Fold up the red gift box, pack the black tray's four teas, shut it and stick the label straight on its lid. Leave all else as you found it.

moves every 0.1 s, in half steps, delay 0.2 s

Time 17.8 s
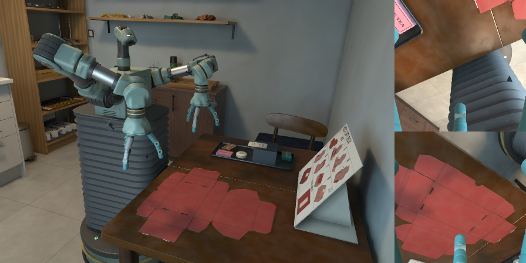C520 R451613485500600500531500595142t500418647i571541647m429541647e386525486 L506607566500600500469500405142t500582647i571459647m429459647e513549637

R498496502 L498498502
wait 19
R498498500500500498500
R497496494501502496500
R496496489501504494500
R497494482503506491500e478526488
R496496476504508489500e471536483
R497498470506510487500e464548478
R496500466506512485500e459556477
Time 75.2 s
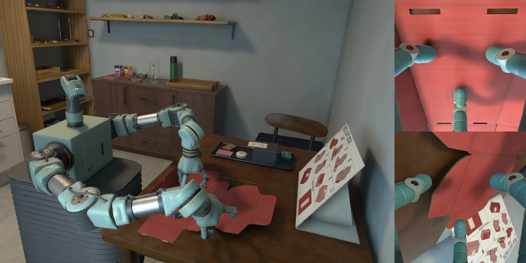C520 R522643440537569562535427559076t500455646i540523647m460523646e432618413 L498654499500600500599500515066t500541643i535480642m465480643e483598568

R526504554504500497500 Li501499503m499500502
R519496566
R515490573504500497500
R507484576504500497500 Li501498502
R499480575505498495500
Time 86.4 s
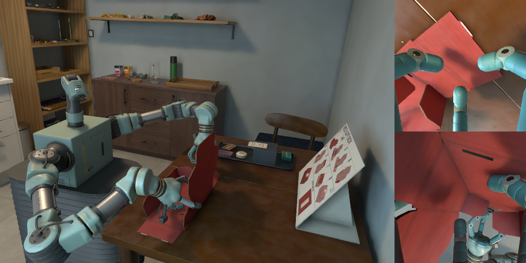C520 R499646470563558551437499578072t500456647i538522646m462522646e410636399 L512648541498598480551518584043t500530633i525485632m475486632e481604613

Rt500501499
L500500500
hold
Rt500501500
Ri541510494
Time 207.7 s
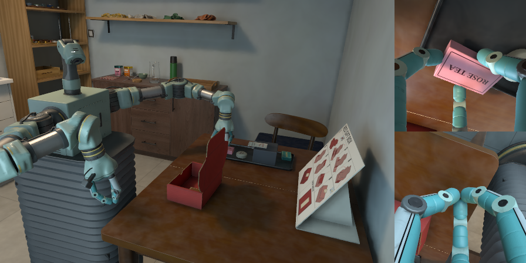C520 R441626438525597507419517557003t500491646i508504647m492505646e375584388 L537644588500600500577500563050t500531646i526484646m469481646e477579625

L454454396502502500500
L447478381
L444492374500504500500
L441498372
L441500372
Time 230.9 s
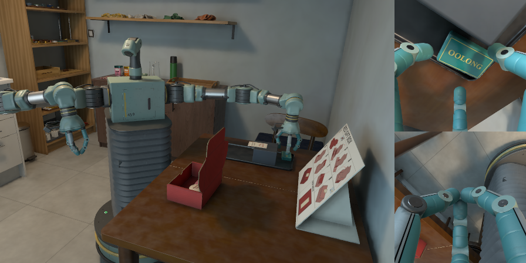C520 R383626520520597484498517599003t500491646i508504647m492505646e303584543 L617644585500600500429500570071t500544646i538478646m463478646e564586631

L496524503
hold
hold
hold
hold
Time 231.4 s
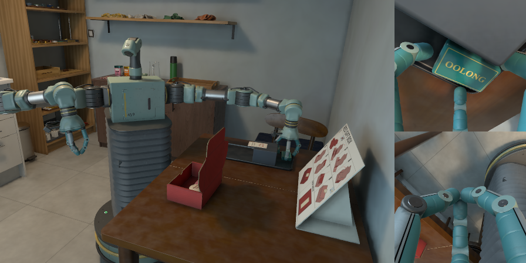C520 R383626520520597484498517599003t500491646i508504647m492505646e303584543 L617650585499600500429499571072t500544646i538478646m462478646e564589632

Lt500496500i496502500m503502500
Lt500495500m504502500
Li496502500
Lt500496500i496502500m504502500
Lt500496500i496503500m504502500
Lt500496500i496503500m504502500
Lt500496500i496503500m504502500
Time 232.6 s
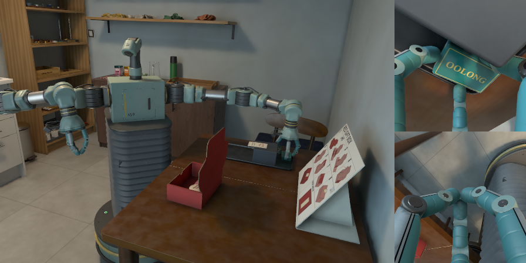C520 R383626520520597484498517599003t500491646i508504647m492505646e303584543 L617650585500600500429499571055t500534646i530483647m468481646e564589632

Lt500493498i487507496m512508497
Lt500492497
hold
hold
L498492502
L498466502
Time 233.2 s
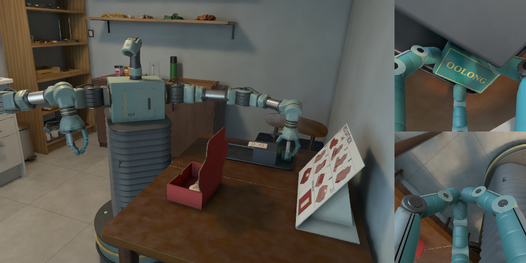C520 R383626520520597484498517599003t500491646i508504647m492505646e303584543 L617650585499600500430499571051t500532646i529484646m469481646e564589632

L498434502
L498396500
L494370499i491504497m510508496
L477366494500508498500
L456378489500518500500
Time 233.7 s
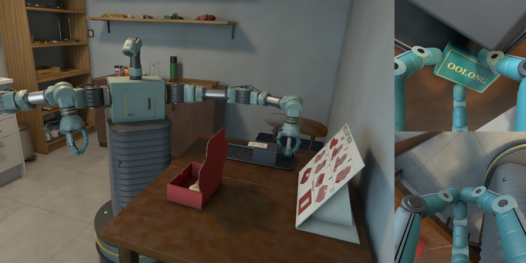C520 R383626520520597484498517599003t500491646i508504647m492505646e303584543 L617643585499600500429499571051t500532646i527484646m469481646e564586632

L426416482500532500500
L403456476500542500500
L385486471500548500500e503500550
L379500468500550500500e501504542
L377504468500552502500t500492498i492504498m509508497
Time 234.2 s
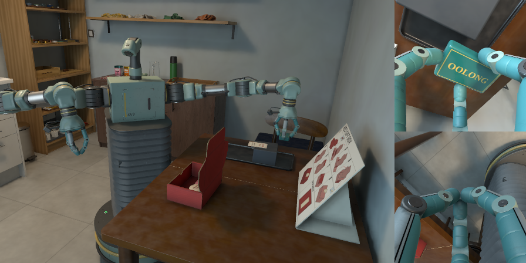C520 R383626520520597484498517599003t500491646i508504647m492505646e303584543 L608623583500600500440500580050t500533646i527484646m469482646e564577636

L377506466500552502500
L377506468500552502500
L377506468500552502500
L377508468500552502500
L377508468500552502500
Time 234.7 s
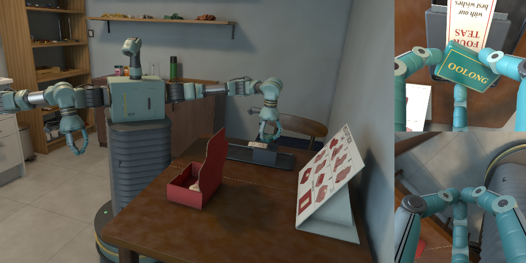C520 R383626520520597484498517599003t500491646i508504647m492505646e303584543 L585624576500600500470500596050t500533646i527484646m469482646e564578642

L378506466498552500500
L379506468498552500500
L379506468500552500500i494504498m509508497
L379506468500552502500e495490448
L379508468500552502500
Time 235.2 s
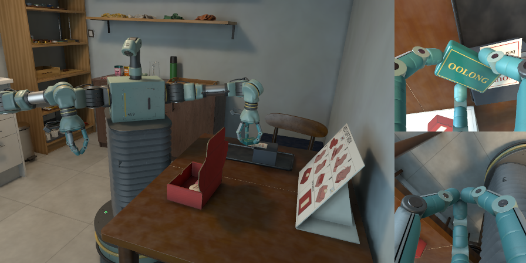C520 R383626520520597484498517599003t500491646i508504647m492505646e303584543 L561626570500600500505500600050t500533646i527484646m469483646e564579639

L379508468500552502500
L380506464500552502500
L383506457500552500500
L390506440500552500500
L401506420500550500500
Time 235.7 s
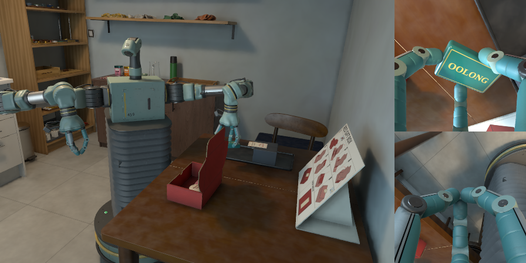C520 R383626520520597484498517599003t500491646i508504647m492505646e303584543 L538628563500600501540499592051t500533646i527485646m469483646e563577628

L415504395498548502500
L428502378498544502500
L441502368498540502500i495504499m510509497
L451504366500534500500
L459504367498526500500
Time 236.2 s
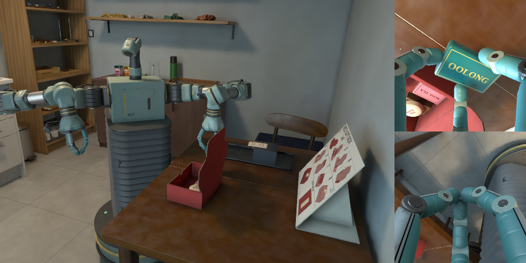C520 R383626520520597484498517599003t500491646i508504647m492505646e303584543 L520629549500600501566499575051t500533646i527485646m469483646e556575606

L464504372498518498500
L470504375498512498500
L474504385
L483502416498502500500
hold
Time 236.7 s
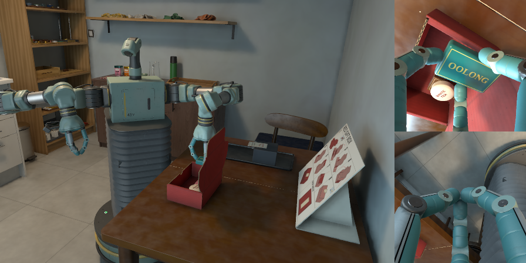C520 R383627520520597484498517599003t500491646i508504647m492505646e303584543 L510630521500600501580500560051t500533646i527485646m469483646e542574583

hold
hold
hold
L500498502
R508494501 L500502502t499488496i492505497m512511495
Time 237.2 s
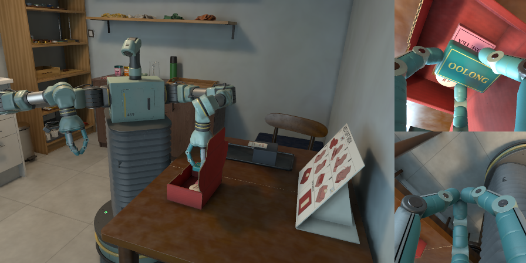C520 R383627520520597484498517599003t500491646i508504647m492505646e303584543 L508631510500600501580500559051t500533646i527485646m469483646e534574575

R542478495504502497500 L507524505504500497500t499480493i481512492m521517490
R583460488509502494500 L514548510506500497500t499475489i474515487m528521485
R617444482513502494500 L514564510506498497500t499475489i475515487
R634438479513504494500 L511568506m529520485
R638436478513504492500 L505556503t499475490i477515488
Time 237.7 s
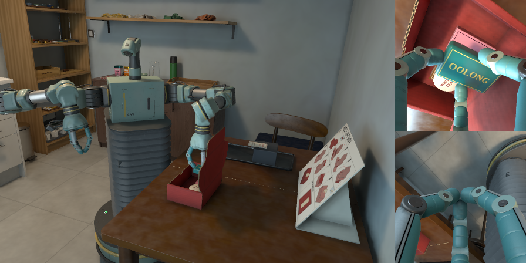C520 R387624520521597485499515599003t500491646i508504647m492505646e307582539 L508634510501600502580499560049t500532646i526486646m469484646e534576575

R637434481513504492500 L501540504
R637434481514504489500 L499522504
R637434481515504491500 L499510504500500500500t499481493i483512492m523516490
R636436479515504491500 Lt500493498i494504498m508506498
R636436479513504492500 Lt500501500i501500500m499500500
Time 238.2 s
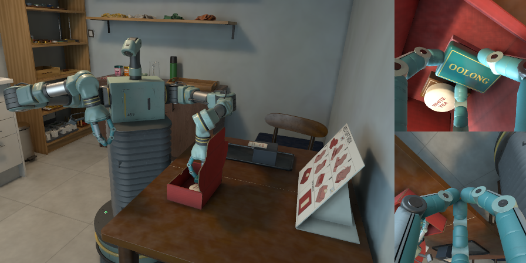C520 R416611514527596495502505600003t500491646i508504647m492505646e330574523 L510645510501600503580497560048t500532646i525486646m469483646e535582575

R636436479513504492500 Lt500502500i502499500m498499500
R636434479512504490500 L500492502t500503500i502498500m498499500
R636434479514504489500 L498474502
R636436479514504489500 L498450500i501499500m499500500
R634436479514504489500 L491424497496500501500i502499500
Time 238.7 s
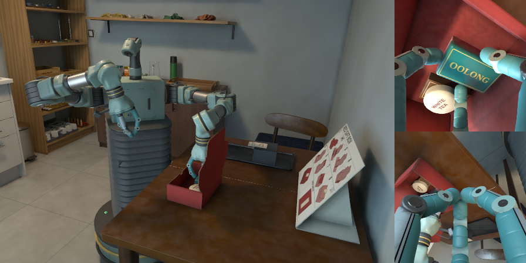C520 R440600510531595503504496600003t500491646i508504647m492505646e356565516 L510645511501600503580497560054t500535646i527485646m466482646e535583575

R634436479512504490500 L485410496492504503500t500497501i498502501m504501501
R634436479512504490500 L485422507488516502500t500496501i497502501
R632438479513504492500 L489446520484528501500m505501500
R619444482511504492500 L497470527484532499500t500495500i495502500m505502500
R603450484509504492500 L500482526484532499500t500494500i495503500m505503500
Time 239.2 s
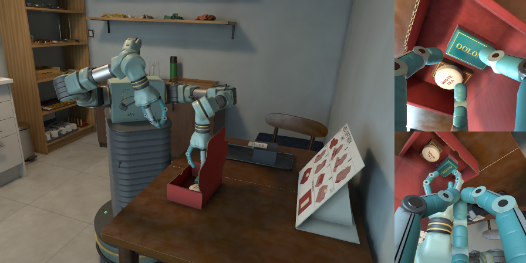C520 R470587505537592512506484599003t500491646i508504647m492505646e382559517 L508632510500600499582500557051t500533647i527485647m469482647e534575576

R587456487507504493500e638488559 L500488524486530498500t500494500i495503500m505503500
R563468491505504495500e617492555 L498488525486532498500t500495500i495503500m505503500
R536482496 L497488529484536499500t500494500i495503500m505503500
L498484533481542497500t500494500i495503500m505503500
L498484535479546497500t500494500i495503500m505503500
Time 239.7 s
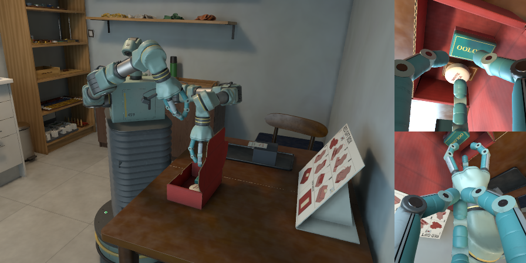C520 R489578502541589517507478597003t500491646i508504647m492505646e410555527 L508629515500599488593505537035t500525647i520488647m476486647e541574583

L498484535479546497500t500494500i495503500m505503500
L498484535479546497500t500494500i495503500m505503500
L500484535479546497500t500494500i495503500m505503500
R496498503 L500484535479546497500t500494500i495503500m505503500
L500484535479546497500t500494500i496502500m505503500
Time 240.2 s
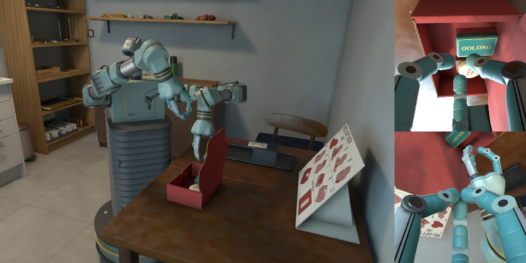C520 R490578501542589517508478597003t500491646i508504647m492505646e414555529 L508626521496597475600506507019t500516647i513492647m483490647e549575592

L498484535479546497500m505503500
L498484535479546497500i498501499m505503499
L500484535479546497500t500497499i496502498m504502498
L500484535479546497500t500500499i499500500m503502500e524510555
L500484535479548497500m502501500
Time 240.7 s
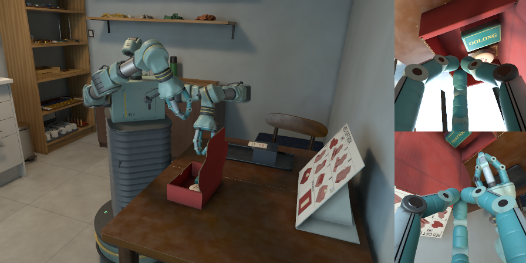C520 R490578501542589517508478597003t500491646i508504647m492505646e414555529 L508624527488593464597503475005t500509647i509495647m489494647e555577603

L500484535479548497500t500501500i501500500
L500484535479546497500
L500486535479546497500
L500484533477546498500
L500484533477546498500
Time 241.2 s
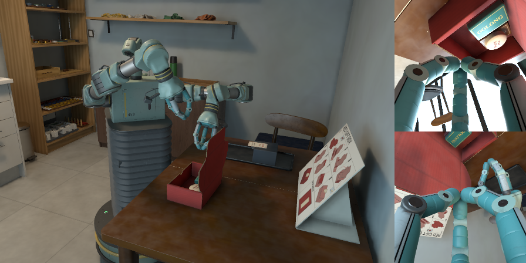C520 R490578501542589517508478597003t500491646i508504647m492505646e414555529 L508621533477587457584496446003t500510646i508495646m492495647e560579615

L500484533477546498500
L500484533479546497500
L500484533479546497500
L500484533479546497500
L500484533479548497500
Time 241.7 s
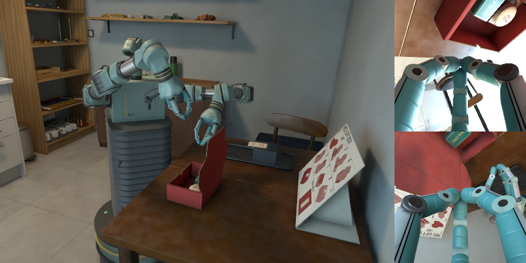C520 R490578501542589517508478597003t500491646i508504647m492505646e414555529 L509618539464581454564485424003t500510646i508495646m492495647e563583626

L500484533479548497500
L501484532477548498500
L500486533479546497500
L500486533479546497500
L500484533479546497500
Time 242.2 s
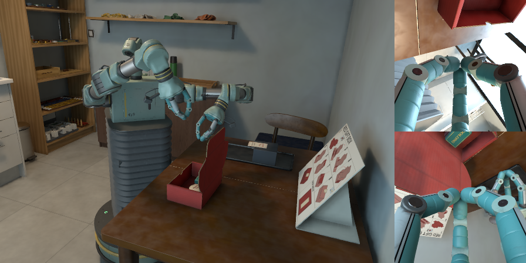C520 R490578501542589517508478597003t500491646i508504647m492505646e414555529 L509615545451575457537473411003t500510646i508495646m492495647e564585634

L500484533477546498500
L498486527482538499500
hold
L497494507494512499500
L498496502
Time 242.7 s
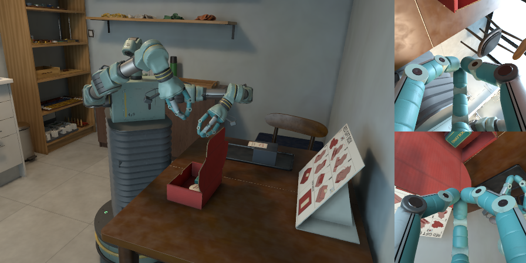C520 R490578501542589517508478597003t500491646i508504647m492505646e414555529 L509613551440570463510460409003t500510646i508495646m492495647e565587639

hold
hold
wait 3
R492498503
hold
hold
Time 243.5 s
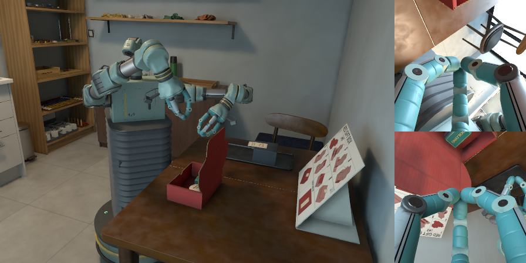C520 R490578501542589517508478597003t500491646i508504647m492505646e414555529 L509613552439570463507458409003t500510646i508495646m492495647e565587639

hold
hold
B500499501
B502495506
B506487516
B511477527
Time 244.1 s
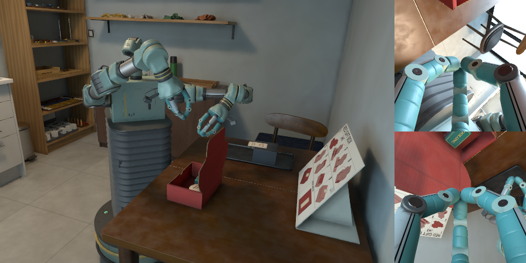C520 R490578501542589517508478597003t500491646i508504647m492505646e413555528 L509613552439570463507458409003t500510646i508495646m492495647e565587639

B515467538
B519459547
B523452556
B526447564
B529442570
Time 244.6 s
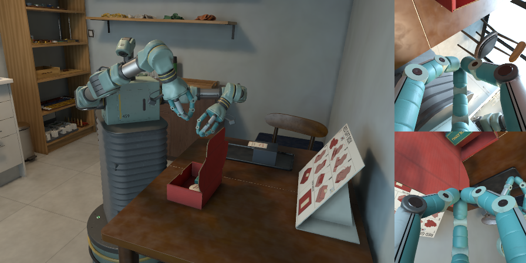C520 R494578499540589521498478597003t500491646i508504647m492505646e414555518 L507613551443570457516458411003t500510646i508495646m492495647e554587643

B531439575
B533436577
B533435578
B533435578
B532437576
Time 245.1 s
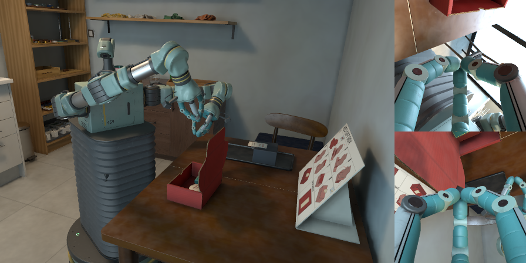C520 R503578496533589531473478594003t500491646i508504647m492505646e422555494 L504613550455570444538458417003t500510646i508495646m492495647e526587651

B530441572
R496498503 B527445567
B524450560
B521457552
B517465542
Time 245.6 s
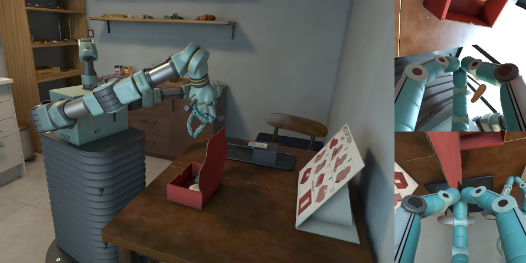C520 R514578495524589538450478584003t500491646i508504647m492505646e436555473 L500613547471570434558458430003t500510646i508495646m492495647e495587651

B513473532
B508482521
B504491510
hold
L496498503
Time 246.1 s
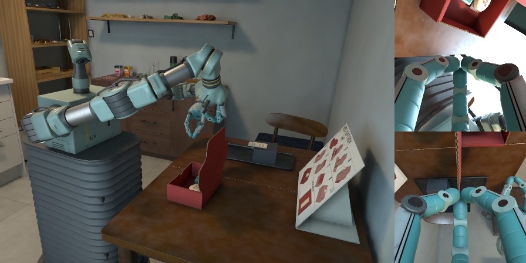C520 R520578495518589541438478576003t500491646i508504647m492505646e446555462 L499613545481570431568459439003t500510646i508495646m492495647e479587647

hold
hold
hold
hold
hold
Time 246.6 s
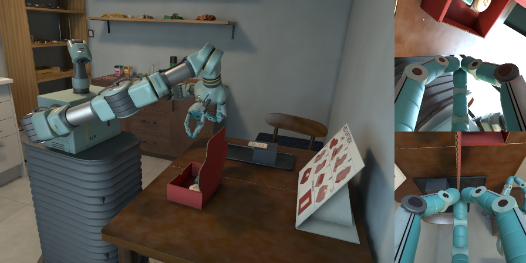C520 R520578496518589541438478575003t500491646i508504647m492505646e446555462 L499613546481570431568458440003t500510646i508495646m492495647e479587647

hold
R498528500 L531498501
R502554500e510552478 L563498503
R502570500 L592498504
R498562500 L604498504
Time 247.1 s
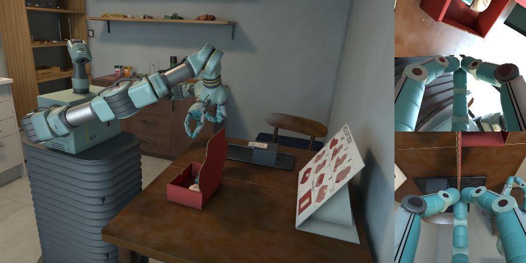C520 R520578496518589541438478575003t500491646i508504647m492505646e446555461 L500613545481570431568458439003t500510646i508495646m492495647e479587647

R481538507499500496500 L607496506
R464520514499500492500 L605496506
R462504513496500490500 L603496507
R467500510496500489500 L604496504
R471502509493500485500 L607496506
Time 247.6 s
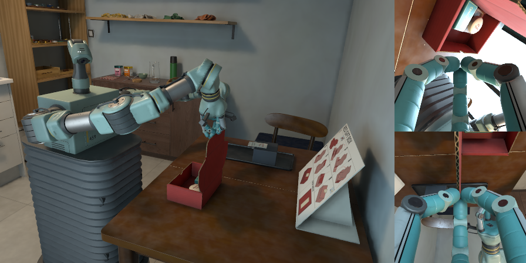C520 R520589497519589541438479576003t500491646i508504647m492505646e447565452 L520613546481570431568459439003t500510646i508495646m492495647e485587639

R469508511493500481500 L600498505
R464514512490500475500t500499501 L572496504
R460520513487500470500
R458528515486500468500
R460538515484500466500
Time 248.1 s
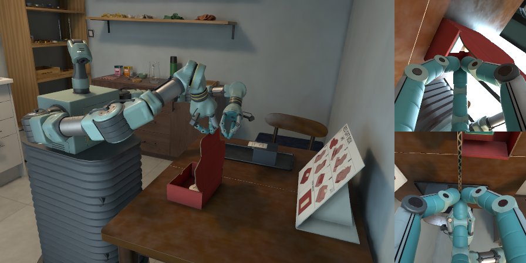C520 R514590499529588537436489576003t500491646i508505647m492505646e443568443 L540613547481570431568459439003t500510646i508495646m492495647e493585626

R464550514484500466500m502499500
R471560511484500466500t500501499 L502500498
R479570508485500470500m503500501
R489574504485500472500t500502499
R490562504487500474500t500502499m503499501
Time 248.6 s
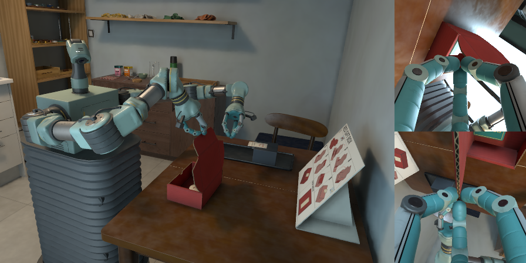C520 R506594502550582529437512576005t500489648i508504647m490505646e438573434 L541612548481570431568458439003t500510646i508495646m492495647e493585624

R490554504488500476500m502498500
R496548501490500477500t500501500m500499500
R498542498491500481500i498499499
R479516496
R454484490500500498500
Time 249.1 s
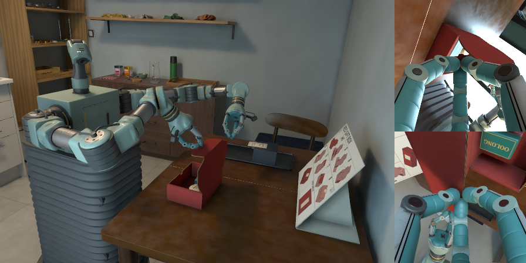C520 R505606503564573522441530575003t500491646i509506647m493505647e437584431 L542613547481570431568458439003t500510646i508495646m492495647e493585625

R436446470504500513500i499498499
R431422451510498525500i500499500
R439422431510486523500t500499500
R450440419507474515500
R463466415503462504500
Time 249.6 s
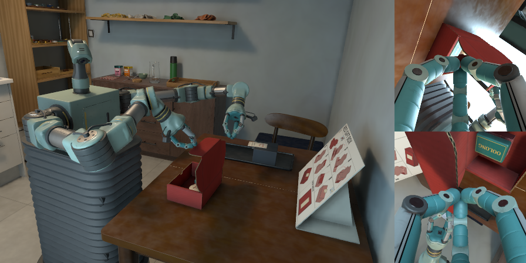C520 R498603499564574521440530574002t500491646i508505646m492505647e432580426 L542613548481570431568458439003t500510646i508495646m492495647e493585625

R471486416499456496500
R478498419498454490500
R481502422498454486500
R483502424498454486500e453566465
R483504424496452487500
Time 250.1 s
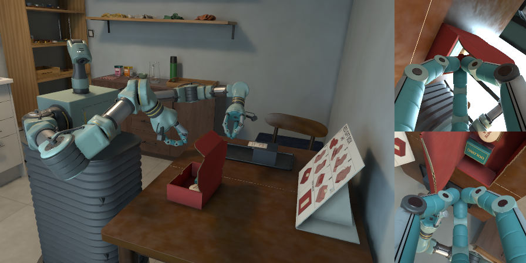C520 R490596484554576537424526559003t500491646i508504647m492505647e419582414 L542613547481570431568458439003t500510646i508495646m492495647e493585625

R482504422496452487500
R484504421496452487500
R490510417496454487500
R497520413498454486500
R517538408498462488500
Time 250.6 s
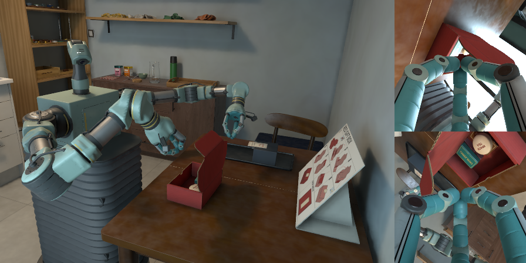C520 R487597470547572551412534532003t500491646i508504647m492505647e410593408 L542613548481570431568458439003t500510646i508495646m492495647e493585625

R535556407498470490500
R554574412
R562580422
R548562447498496498500
R527536471
